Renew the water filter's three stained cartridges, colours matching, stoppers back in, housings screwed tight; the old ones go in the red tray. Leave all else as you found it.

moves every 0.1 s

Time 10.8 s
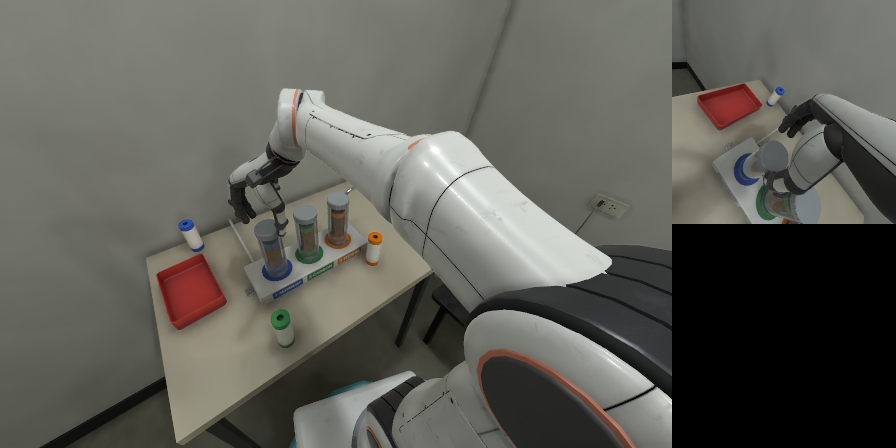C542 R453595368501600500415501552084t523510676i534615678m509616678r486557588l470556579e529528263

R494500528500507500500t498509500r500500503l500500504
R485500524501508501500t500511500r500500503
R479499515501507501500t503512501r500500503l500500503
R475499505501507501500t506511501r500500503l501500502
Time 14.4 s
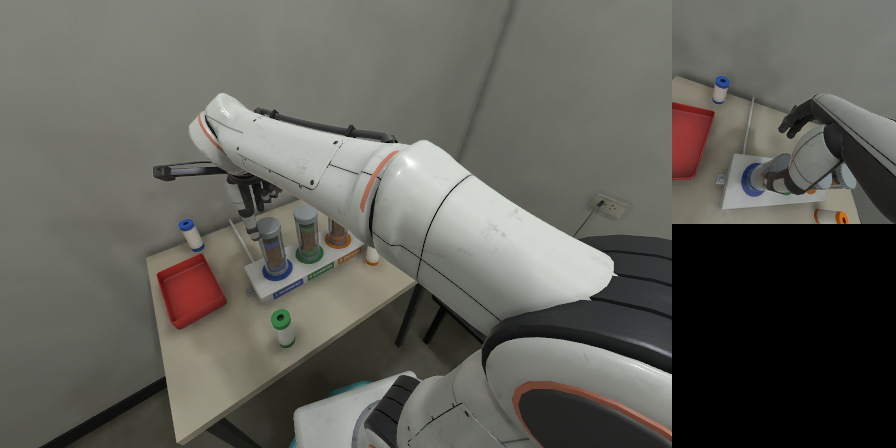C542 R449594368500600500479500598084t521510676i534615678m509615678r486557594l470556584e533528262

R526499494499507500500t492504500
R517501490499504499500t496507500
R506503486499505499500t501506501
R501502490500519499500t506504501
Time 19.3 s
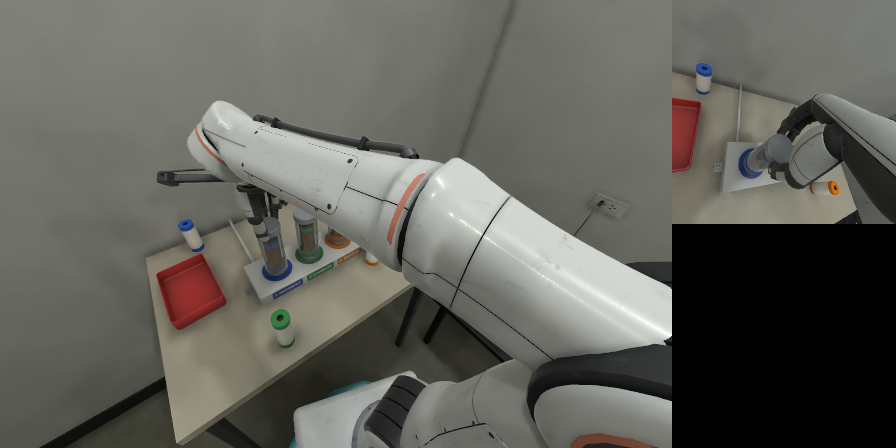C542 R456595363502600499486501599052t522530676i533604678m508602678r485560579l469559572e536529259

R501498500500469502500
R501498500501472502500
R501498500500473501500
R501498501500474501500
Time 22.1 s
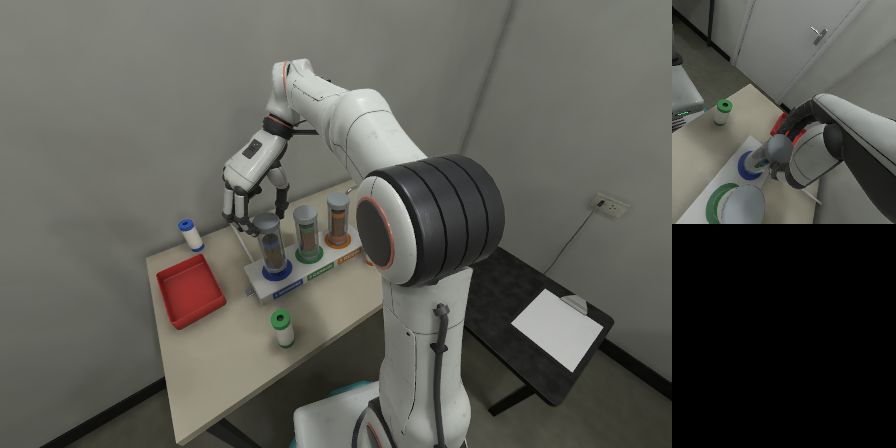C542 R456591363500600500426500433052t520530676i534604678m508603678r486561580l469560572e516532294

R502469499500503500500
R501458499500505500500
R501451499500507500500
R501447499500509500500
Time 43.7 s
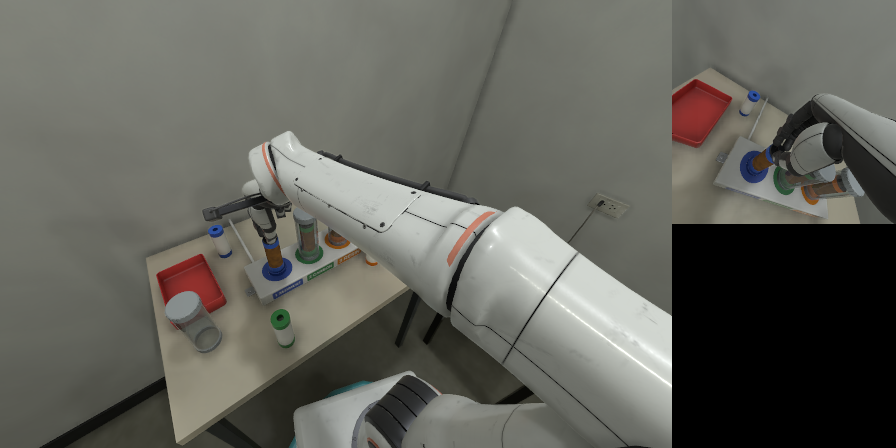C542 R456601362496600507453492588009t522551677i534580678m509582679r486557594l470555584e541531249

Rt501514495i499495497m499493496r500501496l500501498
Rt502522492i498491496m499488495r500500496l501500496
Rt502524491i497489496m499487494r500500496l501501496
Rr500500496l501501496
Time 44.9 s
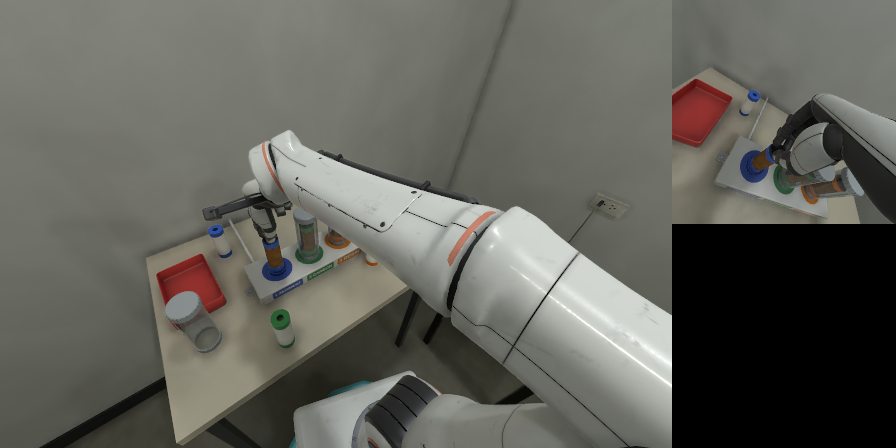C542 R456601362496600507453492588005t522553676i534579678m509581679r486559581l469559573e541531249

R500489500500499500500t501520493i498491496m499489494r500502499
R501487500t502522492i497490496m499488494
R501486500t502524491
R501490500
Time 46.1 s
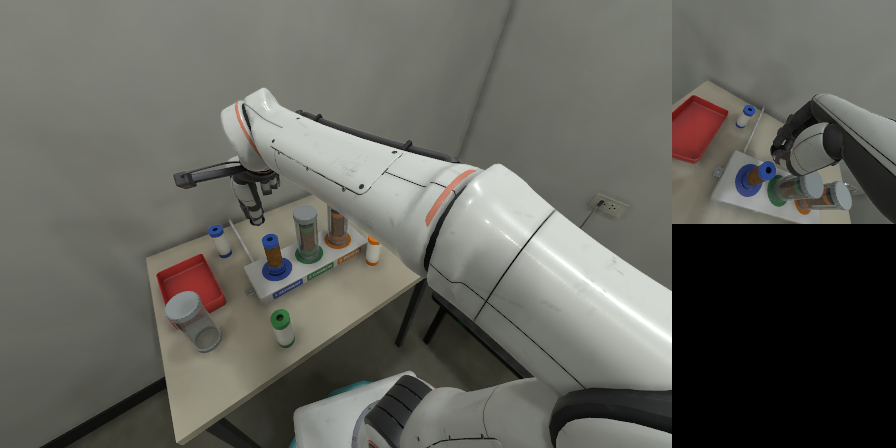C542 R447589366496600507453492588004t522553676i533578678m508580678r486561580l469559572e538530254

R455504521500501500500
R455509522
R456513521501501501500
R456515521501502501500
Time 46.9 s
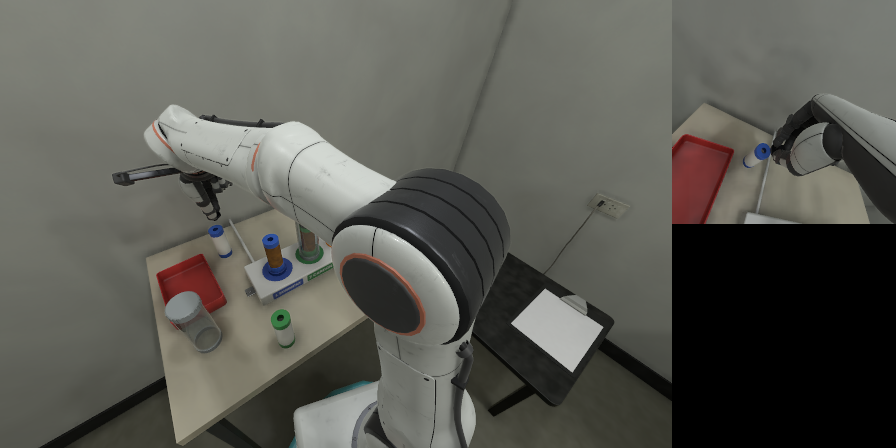C542 R413600383497600506456493590004t522553676i533578678m508580678r486561580l469559572e512530282

R487511507
R494509504
R498507501
R500506500
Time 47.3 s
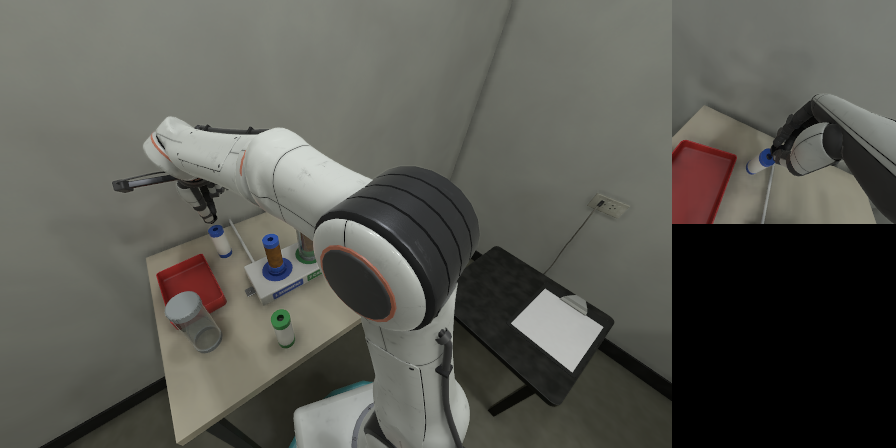C542 R409604384497600507456492590004t522553676i533578678m508580678r486561580l469559572e508531285

R501504500
R502502500
R502501499
hold
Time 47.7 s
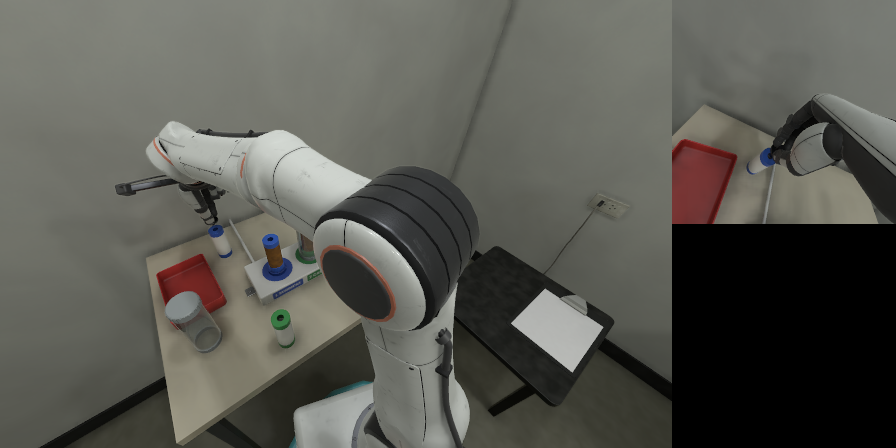C542 R409606384496600507456492590004t522553676i533578678m508580678r486561580l469559572e508531285

R501500499
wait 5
R502498500
hold
hold
hold
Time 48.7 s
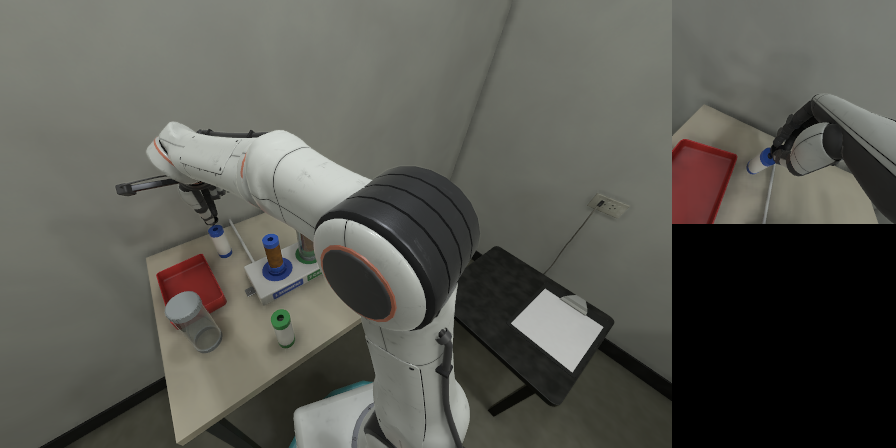C542 R409606384496600507456492590004t522553676i533578678m508580678r486561580l469559572e508531285

R502504500
R502510501t500523492
R501511501
R501507500
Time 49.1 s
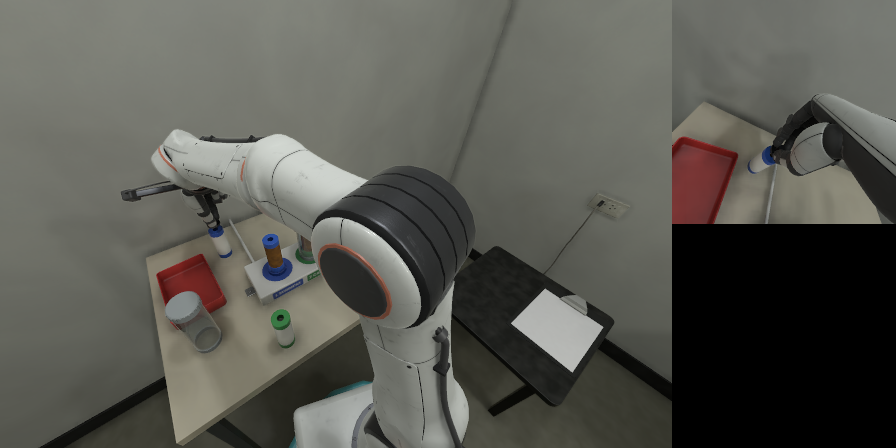C542 R409610385496600507456492590004t521554676i533578678m508580678r486561580l469559572e508531285

R501506499
R501505499
R501504499
R502505500
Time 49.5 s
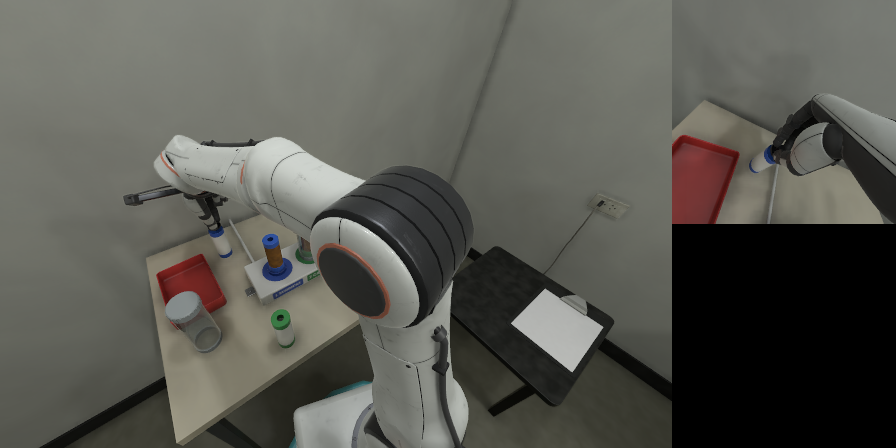C542 R409612385496600507456492590004t521554676i533578678m508580678r486561580l469559572e507531286

R502507500
R502507500
R501506499
hold
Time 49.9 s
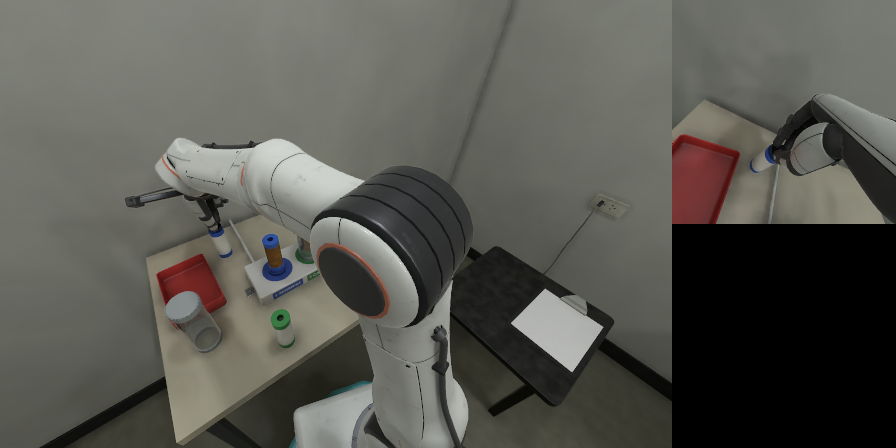C542 R409613385496600508456491590004t521554676i533578678m508580678r486561580l469559572e507531286

hold
R501502500t500517494i499492497m500491496
R501499499t500506498i500497499m500497499
R501498499t500499500i500501500m500501500
Rt500499500i499502500m500501500
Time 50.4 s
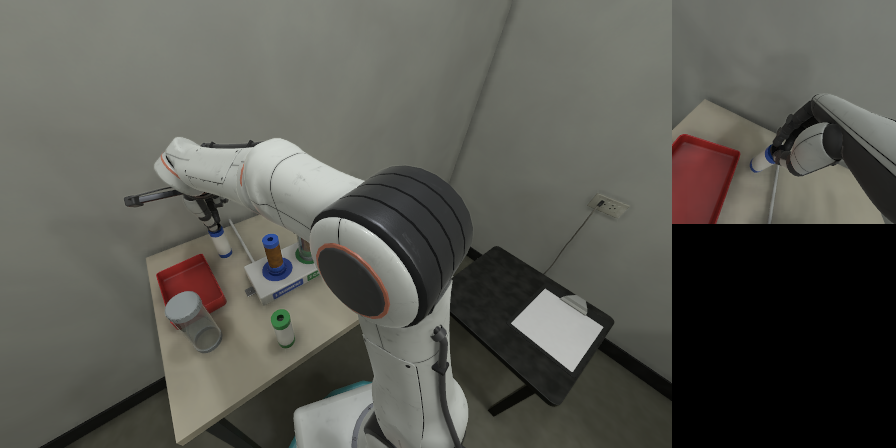C542 R409612384496600507456492590006t521552677i534579678m508581678r486561580l469559572e507531286

R501498500t500499500i499502500m500502500
R502497500t500499500i499502500
Rt500499500
hold
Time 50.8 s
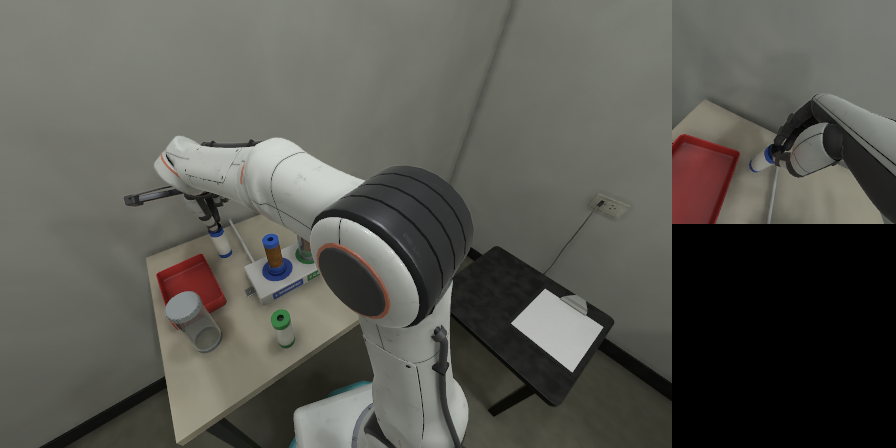C542 R409612385496600507456492590011t521551677i533582678m508584678r486561580l469559572e507531286

hold
Rm498505500
hold
Rm498505500
Rm499505499
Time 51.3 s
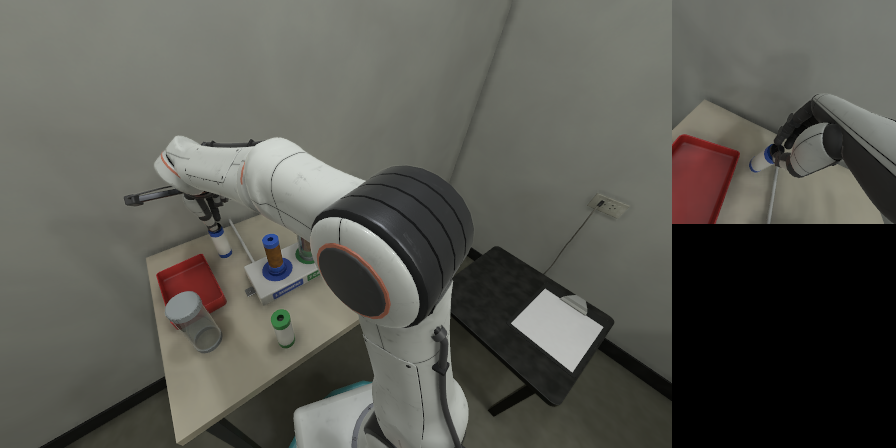C542 R409612385496600507456492590014t521550677i533582678m506589678r486561580l469559572e507531286

Rm500505499
Rm500505499
Rm500506500
Rm500507500
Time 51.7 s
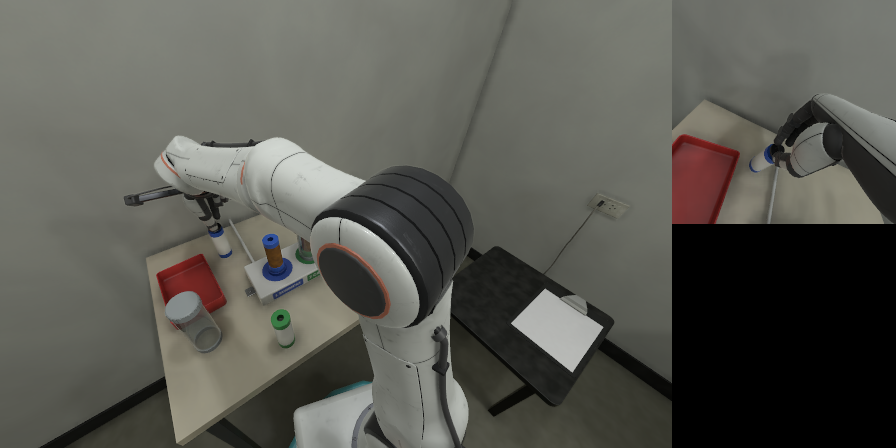C542 R409612385496600507456492590017t521550677i533582678m506595677r486561580l469559572e507531286

Rm500507501
Rm500508501
hold
hold
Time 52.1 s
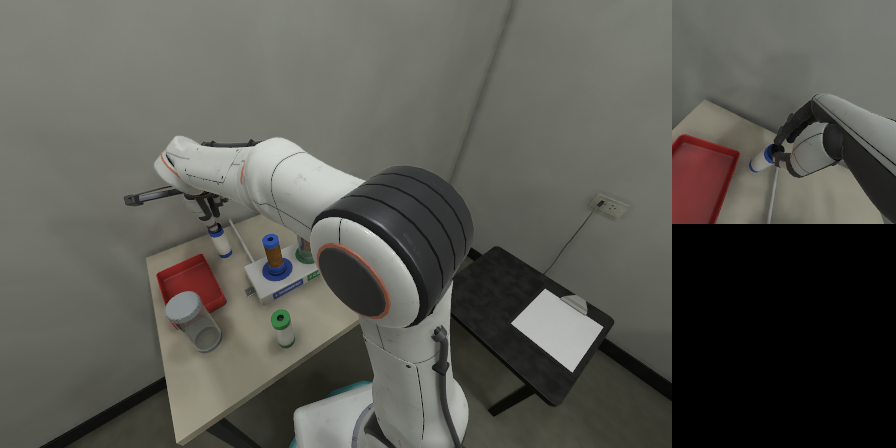C542 R409612385496600507456492590022t521550677i533582678m506604678r486561580l469559572e507531286

hold
R501493501496500498500t500491500i501509500m503486500r500497510l501497509
R500487501493500496500t500486500i501515500m503492500
R501479500494500497500t500482500i501519500m502501499
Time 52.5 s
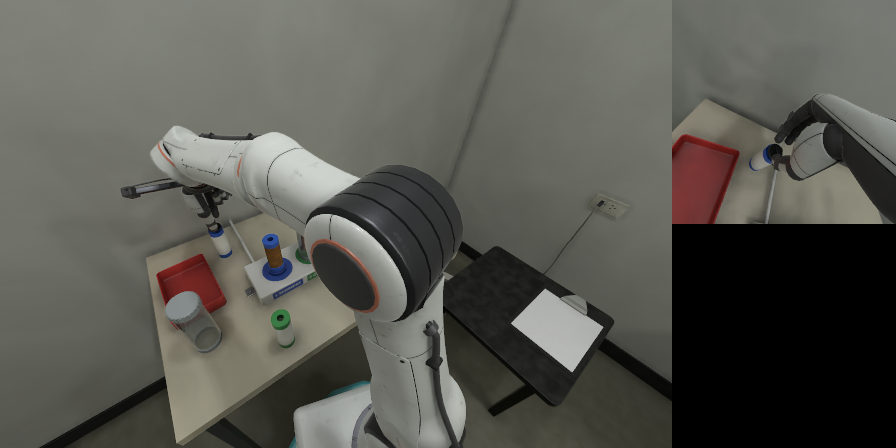C542 R409610385499600502456498590030t521542677i533590678m509596678r486558588l470556580e506532288

R505473497t500486500i500514500m500509499r500500503l500500502
R519470491500499500500r500500503l500500503
R533472485r500500503
R543479480500499500500r500500503
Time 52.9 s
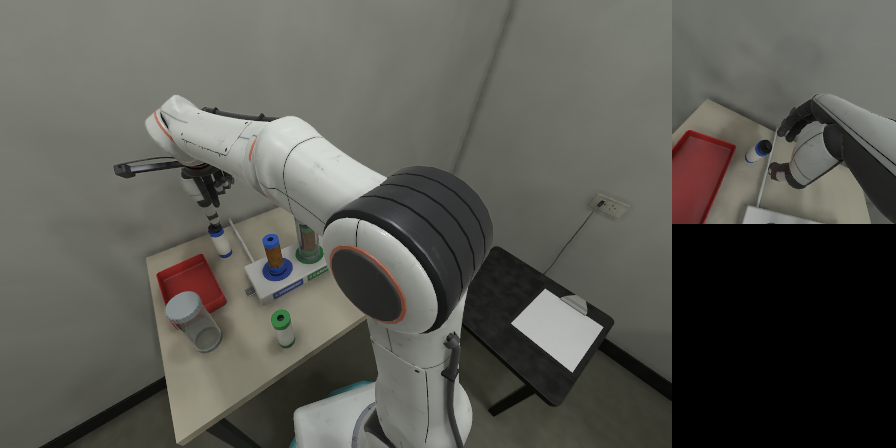C542 R417598381500600500456500590054t521529677i533604678m509605678r486558592l470556583e512530283

R547489477l501500501
R549496476499498500500
R551499476
R550502477499499499500
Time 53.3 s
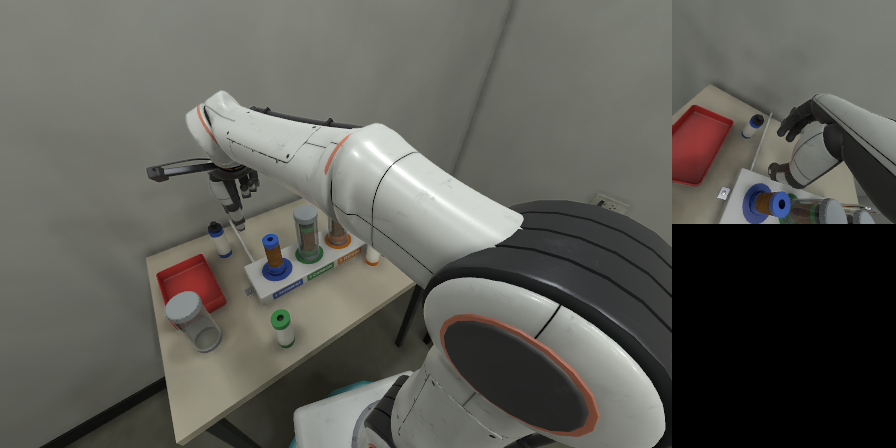C542 R434595372499600500454499589055t521528677i533604678m509605678r486558594l470556584e527528267

R548506477499499498500
R540512481
R531517486499499499500
R518520492
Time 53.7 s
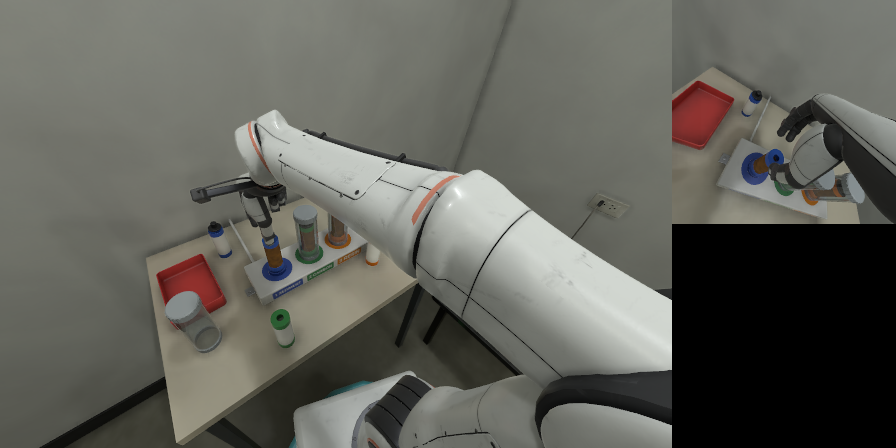C542 R454600363499600500452499588055t521528677i533604678m509605678r486558594l470556584e537530254

R506519497
R500516500
R500511501
R501506500
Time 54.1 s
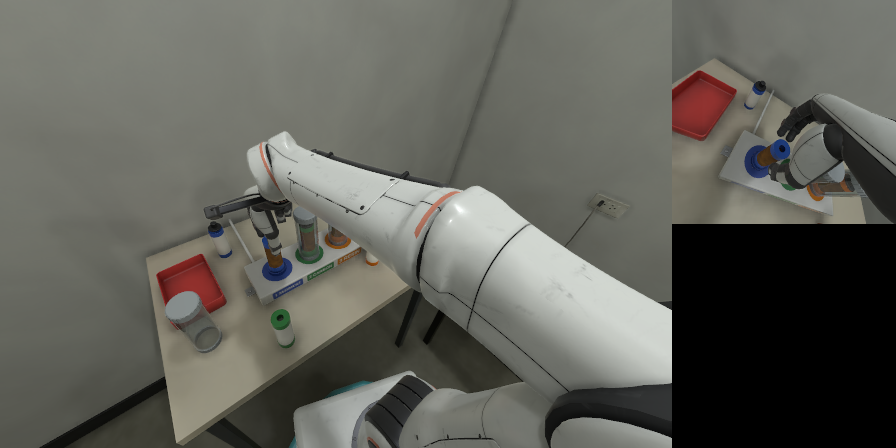C542 R455607362500600500452500588055t521528677i533604678m509605678r486558594l470556584e537530254

hold
hold
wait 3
R500500501
hold
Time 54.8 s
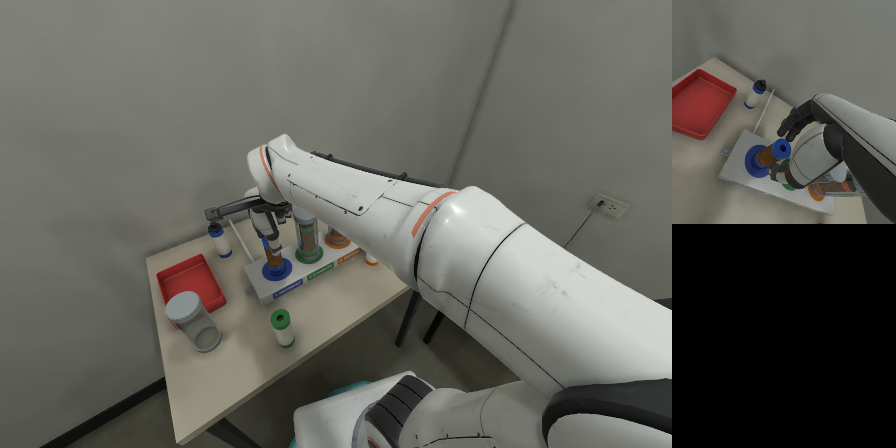C542 R455608362500600500452500588055t521528677i533604678m509605678r486558594l470556584e537530254

hold
hold
Rt501506500i500496500m500496500
hold
Rt500505500i500496500m500496500
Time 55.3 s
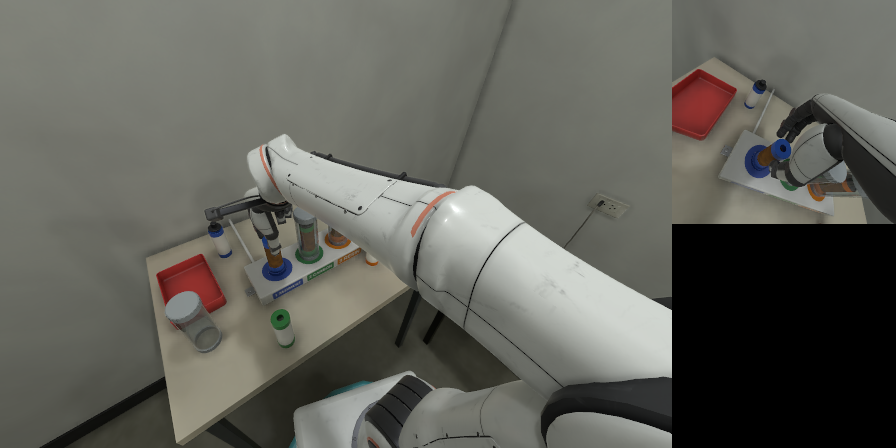C542 R455608362500600500452500588046t522533677i533601678m509601677r486558594l470556584e537530254

Rt500504500i500496500m500496500
Rt500504500i500496500m500496500
Rt500504500i500496500m500496500
Rt500504500i500496500m500496500
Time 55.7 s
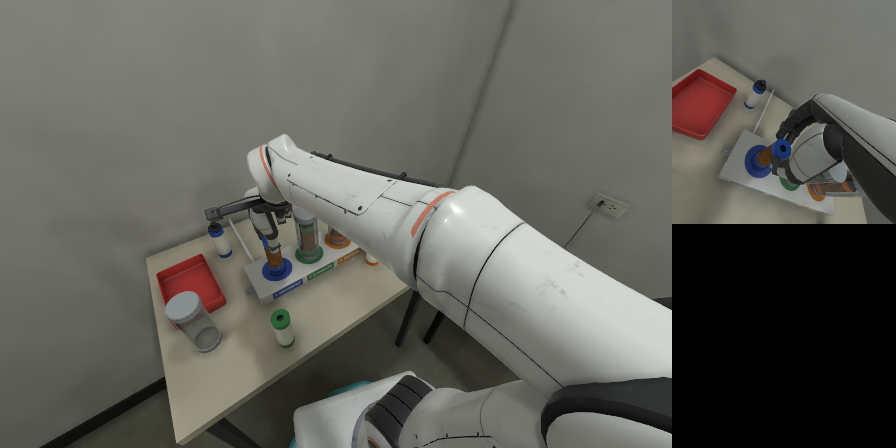C542 R455608362500600500452500588037t522538677i533596678m508596677r486558594l470556584e537530254

Rt500504500i500496500m500496500
Rt500499500i500496500m500496500
Rt500501499i500501500m501500500
Rt501516496i499494498m500495498r500500498l500500499
Rt502531491i498488496m500488495r500500496l500500496
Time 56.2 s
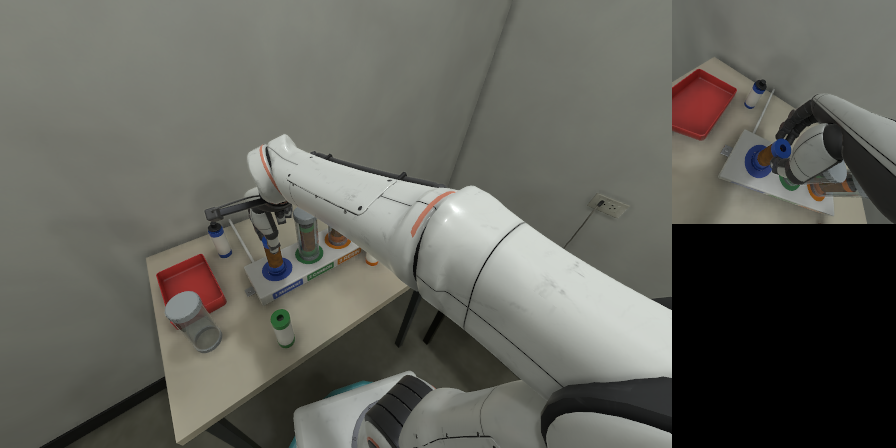C542 R455608362500600500452500588033t522539676i533593678m509594678r486558593l470556584e537530254

Rt504540486i498481494m499482493r500500496
Rt504538486r500500496l501501496
R500496500r500500496l501501496
R500491500m499482493r500500496
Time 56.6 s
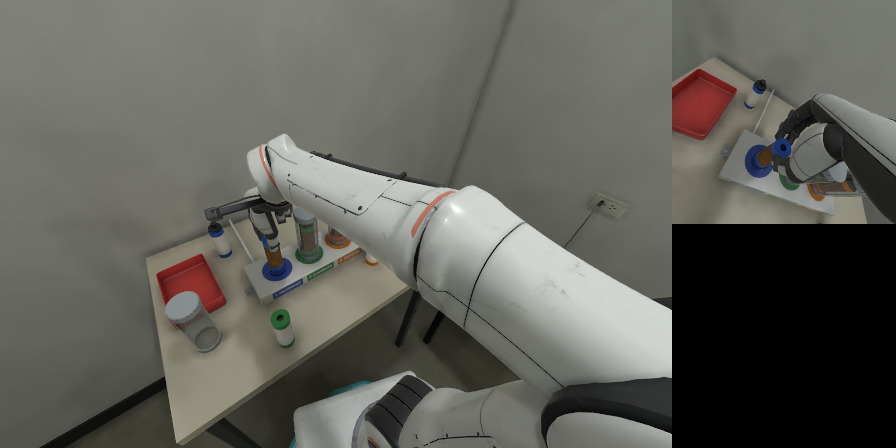C542 R455607362500600499452501588029t522542676i535593678m508594677r486558587l470557578e537530254

R499484499r499501496l500501497
R496477498i496481494r499501496l500501497
R484478495
R467484489500501500500r500501496l500501497
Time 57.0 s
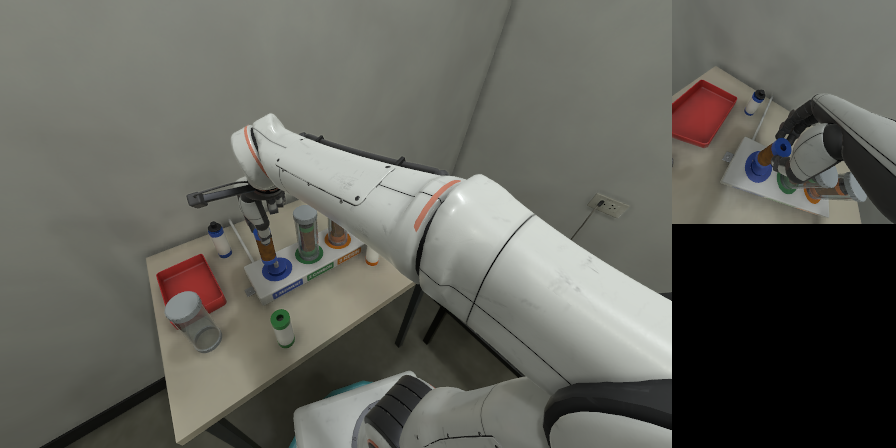C542 R450599361500600500453500588029t521542676i534593678m508593677r486558583l470558575e537530255

R455493484
R449499483500501500500
R449504483500501500500r500502499
R448505482
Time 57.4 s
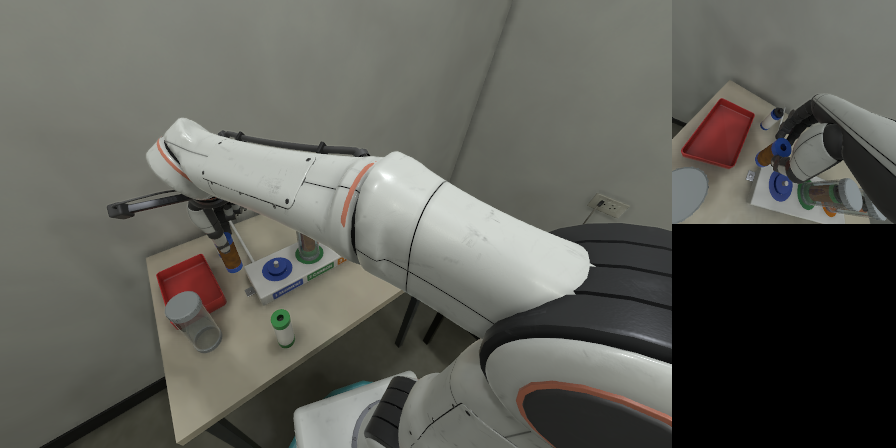C542 R428599353501600500454500589029t522542676i533593678m508593677r486560580l469559573e532528265

R450504482500501501500
R450504483
R453506484
R458507486500501501500
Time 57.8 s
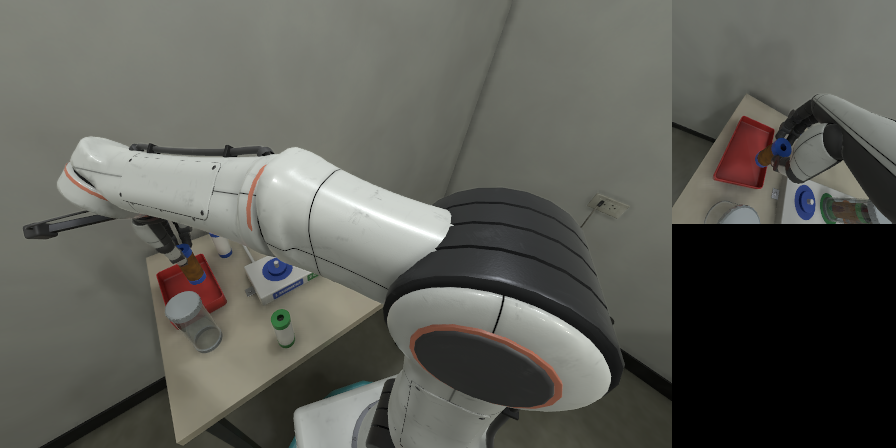C542 R407602346501600500456500590029t522542676i533593678m508593677r486560580l469559573e519528273

R467508488
R476509491
R487509495
R494508498
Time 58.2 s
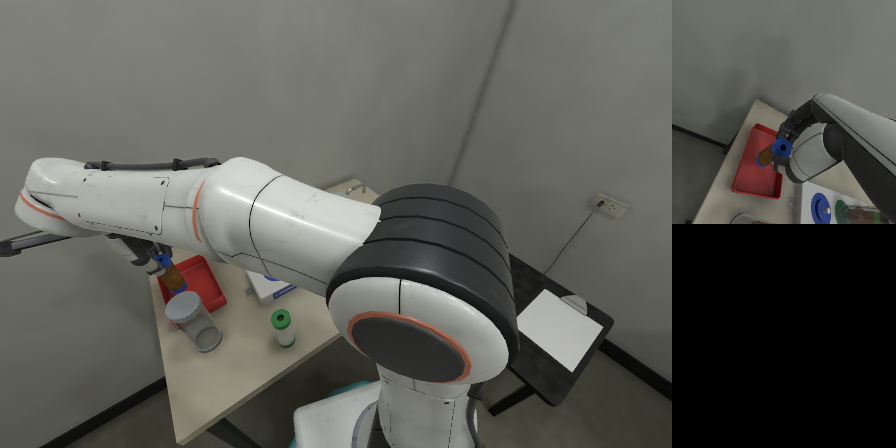C542 R397606343501600500456500590029t522542676i533593678m508593677r486560580l469559573e510529276

R499506500
hold
hold
hold
hold
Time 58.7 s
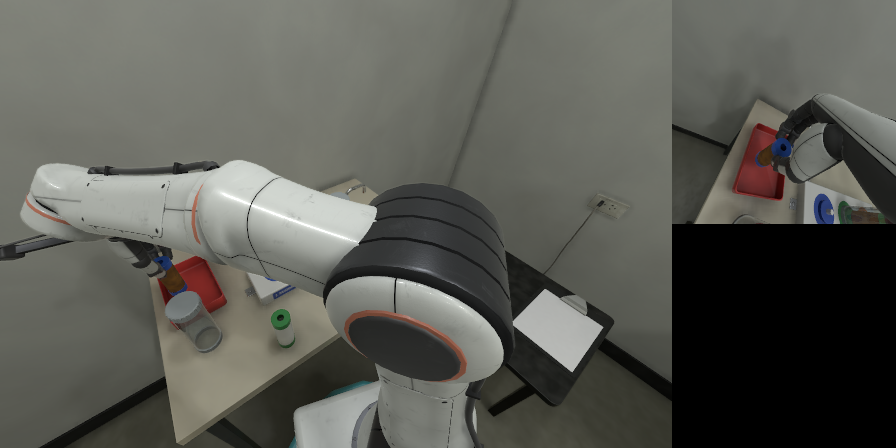C542 R397607343500600500456500590029t521542676i533593678m508593677r486560580l469559573e510529276

R501509499
R502519499
R502521500t503536487i497480494r499501499
R501516500
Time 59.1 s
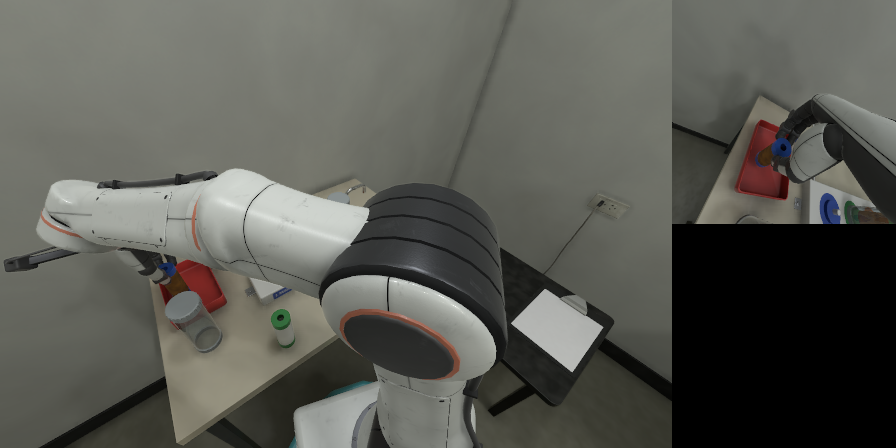C542 R397614343500600500456500590029t521542676i533593678m508593677r486561580l469559573e509530276

R501511500
R501509499
R501506500
R501504500
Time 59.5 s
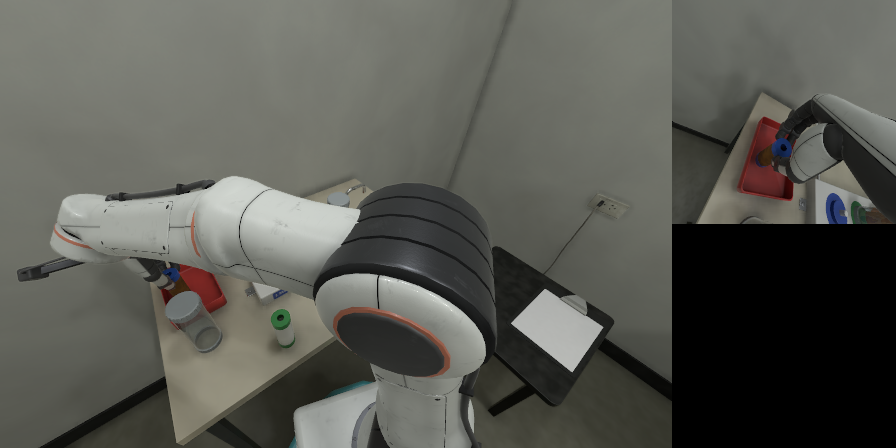C542 R397619343500600500456500590029t521542676i533593678m508593677r485561580l469559573e508530277

R501503500
R501502500
R501501500
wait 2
R501500500t502519495i499490497m501491497
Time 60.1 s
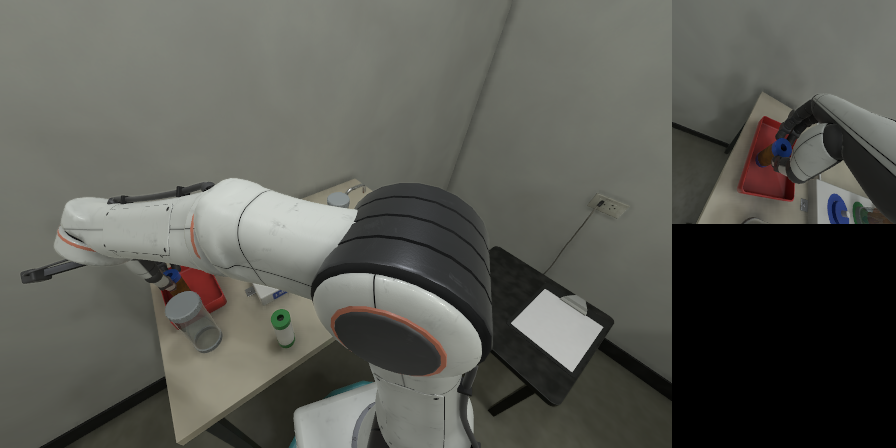C542 R396619343500600500456500590029t520542676i533593678m508593677r485561580l469559573e508530277

R501499500t501500500i500499500m500499500
Rt500499500i500501500m500501500
Rt500499500i499502500m499502500
R501499499t500499500i500502500m500502500
Ri500503500m500503500
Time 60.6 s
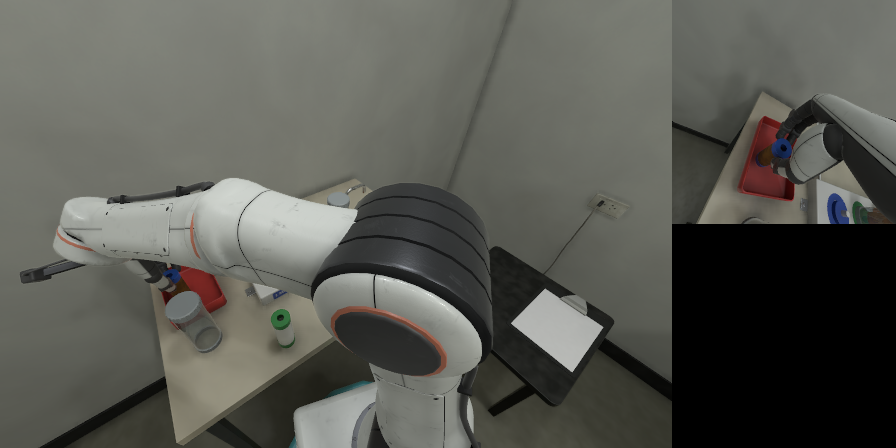C542 R397619343500600500456500590035t520539677i534596678m507596678r485561580l469559573e508530277

Rt500490500i500509500m501509500r500497504l500499502
R501496500t501489500i500509500m501510500r501495505l501497508
R501484500t501492500i500506500m501506500r500498508l500499506
R502471502m501501500r500499505l500499503
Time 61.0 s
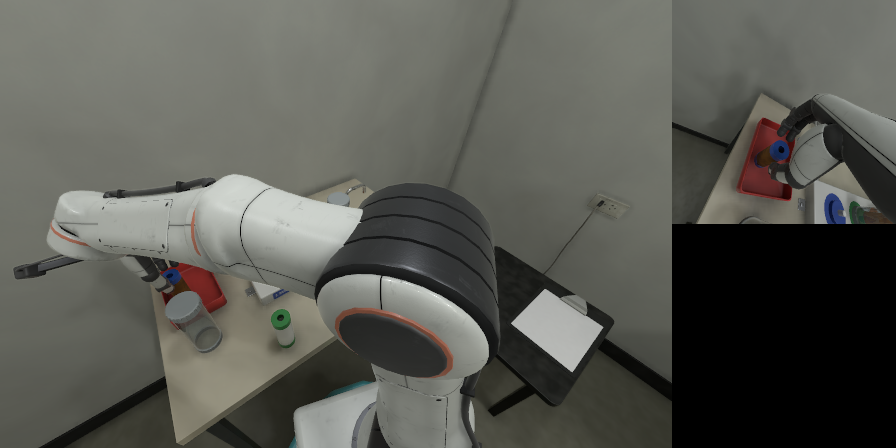C542 R397617343500600500456500590055t521529677i534604678m508605678r486557586l469557579e509530277

R505463512r500499504l500500502
R508463525r500500503l501500502
R512473539r500500503l501500502
R515486548r500500503l501500502
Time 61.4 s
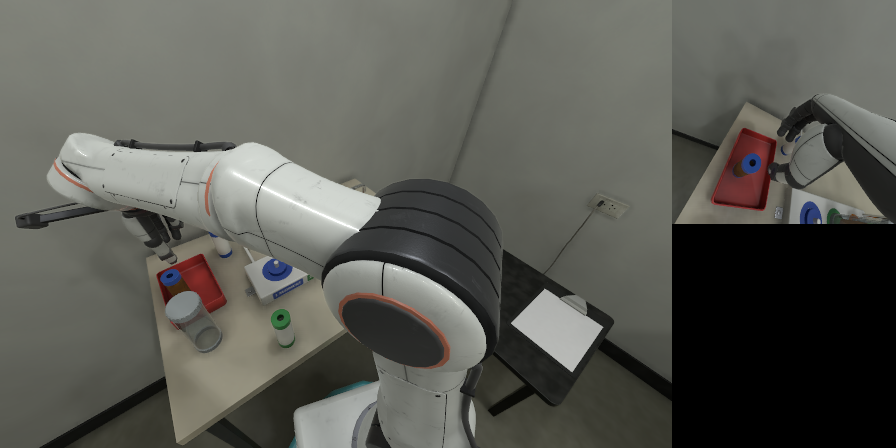C542 R400602353500600500456500590055t521528677i534605678m509605678r486557590l469557581e510530278

R516497551r500500503l500500502
R517500551l500500502
R516503546
R513506540l501499501
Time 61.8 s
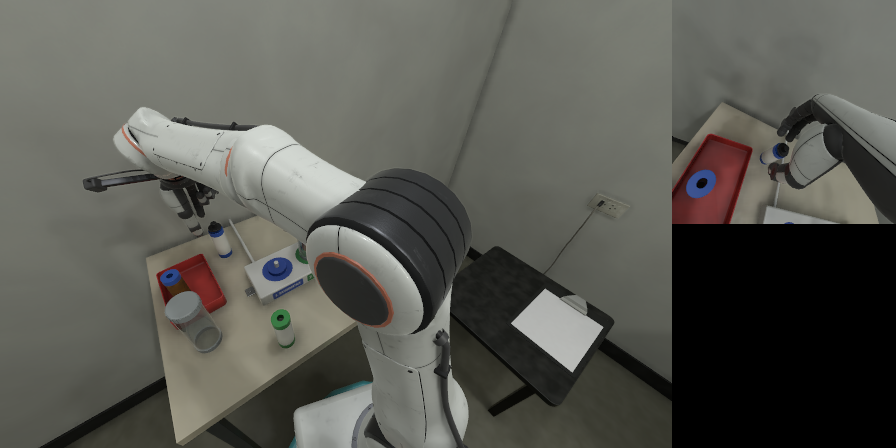C542 R406602374501600499456501590055t521528677i534605678m509605678r486557593l469556583e507531284

R510508531l501499501
R507508521
R505508511
R503508505
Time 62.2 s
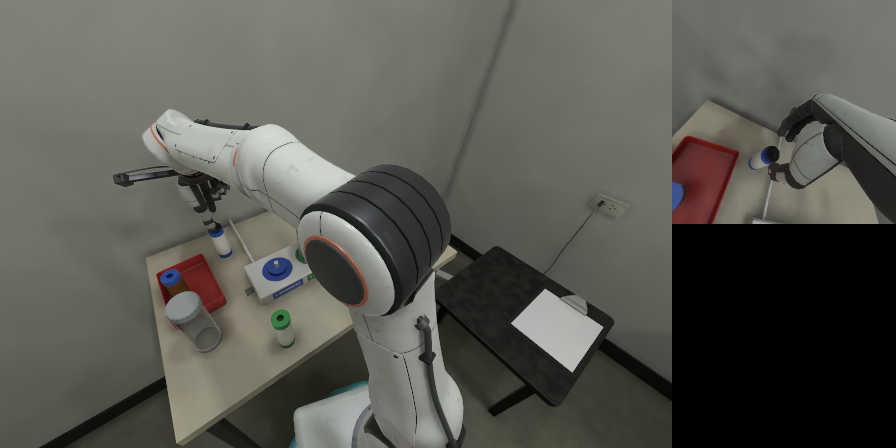C542 R409607385500600500456501590055t521528677i534605678m509605678r486557593l470556584e505532289

R502506501
R501504500
hold
R501500499
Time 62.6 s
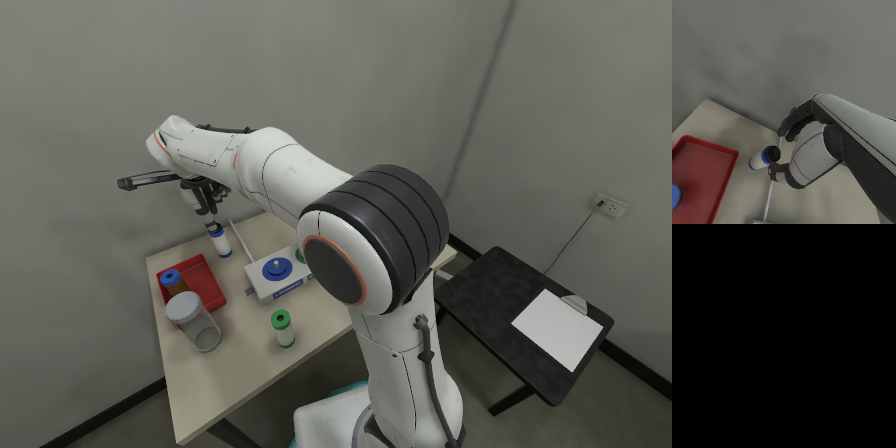C542 R409609385500600500456500590055t521528677i534605678m509605678r486557593l470556584e504533289

hold
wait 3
R502498499
hold
hold
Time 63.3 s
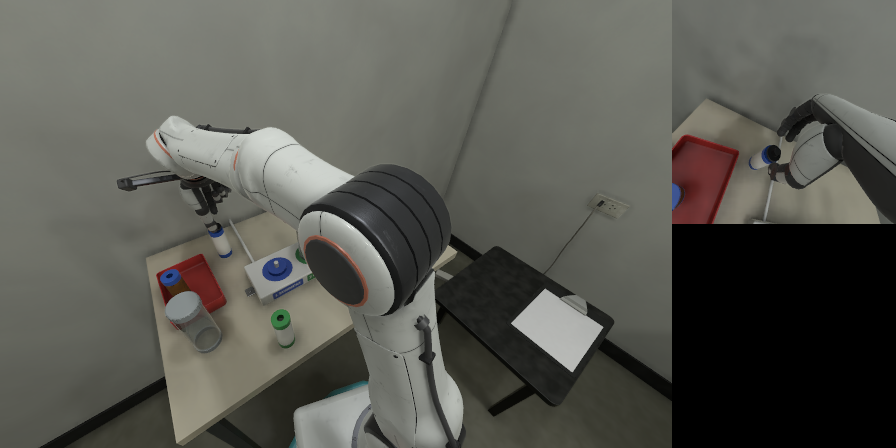C542 R409608385500600500456500590055t521528677i534605678m509605678r486557593l470556584e505532289

hold
R501509499
R502519499
R502522499
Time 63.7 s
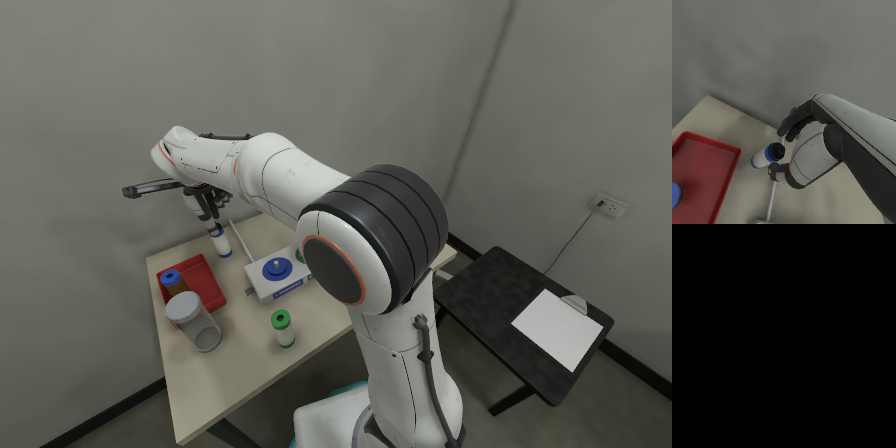C542 R409613385501600500456500590055t521528677i534605678m509605678r486557593l470556584e504533289

R501518499
R501514499
R501510499
R502505499
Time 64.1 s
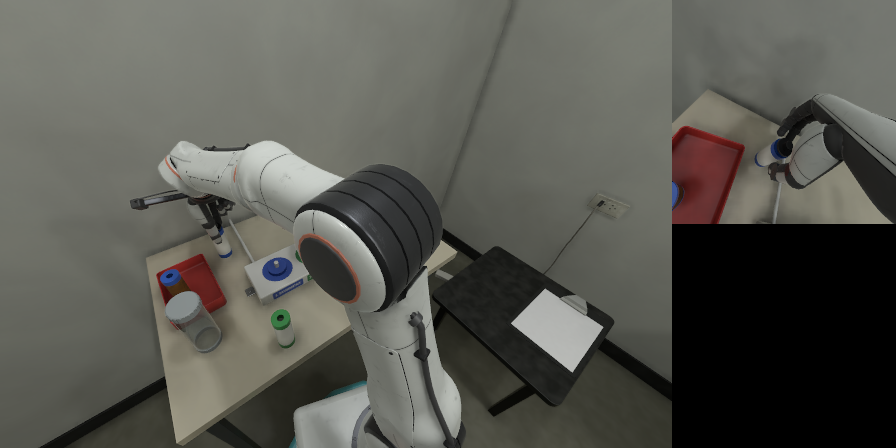C542 R409620385500600500456500590055t521528677i534605678m509605678r486557593l470556584e503533290

hold
hold
Rt500503500i500498500m500498500
Rt500505500i500495500m500496500
Rm500496500
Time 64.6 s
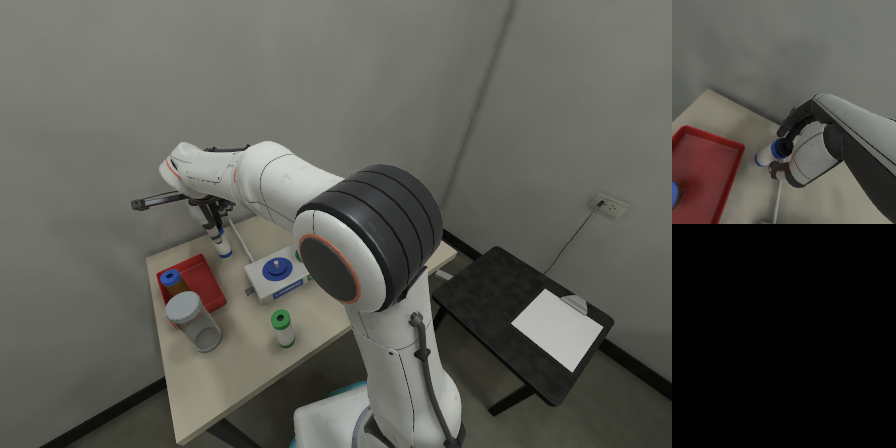C542 R409620385500600500456500590048t521532677i534601678m509602678r486557593l470556584e503533290

Rt500504500i500496500m500496500
Rt500504500i500496500m500496500
Rt500504500i500496500m500496500
Rt500504500i500496500m500496500
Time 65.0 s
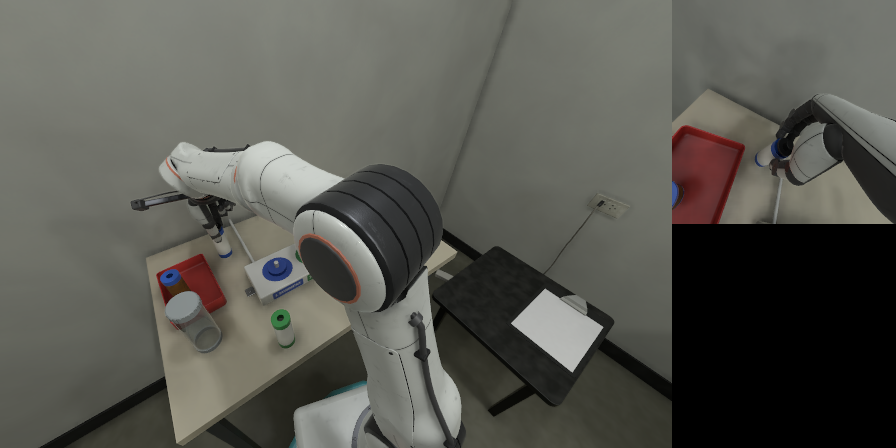C542 R409620385500600500456500590039t522537677i534596678m509597678r486557593l470556584e503533290

Rt500504500i500495500m500496500
Rt500504500i500495500m500496500
Rt500499500i500501500m500495500
Rt500507498i499497499m500498499r500501500
